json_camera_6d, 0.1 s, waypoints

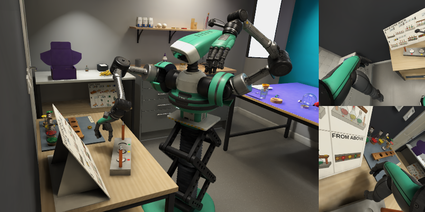R -282 160 1303, -5 94 32, -88 -20 44, 53, tips 15 13 124, 23 81 125, 6 81 125, -10 40 66, -21 39 59. L 221 -150 1009, -6 94 32, 63 -22 74, 96, tips 15 12 123, 21 -106 124, 4 -106 125, -13 -107 122, -28 -104 102. Base. Camera 656, 5 -95 -32
{"right": {"position": [-0.282, 0.160, 1.303], "rotation": [-0.477, 0.262, -0.839, -0.877, -0.199, 0.436], "gripper": 0.053, "thumb": [0.015, 0.013, 0.124], "index": [0.023, 0.081, 0.125], "middle": [0.006, 0.081, 0.125], "ring": [-0.010, 0.040, 0.066], "little": [-0.021, 0.039, 0.059]}, "left": {"position": [0.221, -0.150, 1.009], "rotation": [-0.771, -0.247, 0.588, 0.635, -0.216, 0.742], "gripper": 0.096, "thumb": [0.015, 0.012, 0.123], "index": [0.021, -0.106, 0.124], "middle": [0.004, -0.106, 0.125], "ring": [-0.013, -0.107, 0.122], "little": [-0.028, -0.104, 0.102]}, "base": [0.000, 0.000, 0.000]}

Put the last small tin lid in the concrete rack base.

{"right": {"position": [-0.362, 0.137, 1.359], "rotation": [-0.432, 0.276, -0.859, -0.900, -0.188, 0.393], "gripper": 0.054, "thumb": [0.015, 0.013, 0.124], "index": [0.023, 0.081, 0.125], "middle": [0.006, 0.081, 0.125], "ring": [-0.010, 0.040, 0.066], "little": [-0.021, 0.038, 0.058]}, "left": {"position": [0.221, -0.150, 1.009], "rotation": [-0.771, -0.244, 0.588, 0.634, -0.217, 0.742], "gripper": 0.096, "thumb": [0.015, 0.012, 0.123], "index": [0.021, -0.106, 0.124], "middle": [0.004, -0.106, 0.125], "ring": [-0.013, -0.107, 0.122], "little": [-0.028, -0.104, 0.102]}, "base": [0.000, 0.001, 0.001]}
